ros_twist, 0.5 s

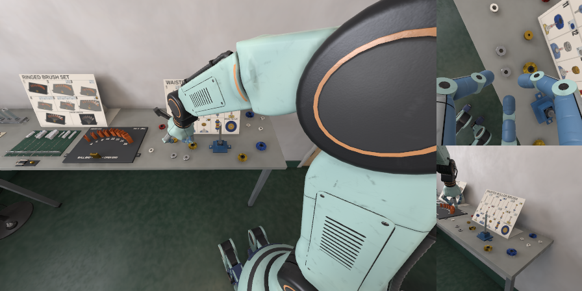R 491 191 196, 43 18 -88, 32 -95 -4, 33, tips 0 -31 145, 19 11 144, -19 11 144. Base. Camera 49 183 634, 60 -22 -77, -35 -94 0

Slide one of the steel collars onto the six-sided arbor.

twist: {linear: {x: 0.040, y: -0.011, z: -0.110}, angular: {x: -0.19, y: 0.43, z: 0.00}}
gripper: {position: 0.047}
thumb: {thumb_x: 0.000, thumb_y: 0.000, thumb_z: 0.003}
index: {index_x: 0.008, index_y: 0.004, index_z: 0.002}
middle: {middle_x: -0.007, middle_y: 0.004, middle_z: 0.002}
cmd_vel: {linear: {x: 0.000, y: 0.000}, angular: {z: 0.000}}
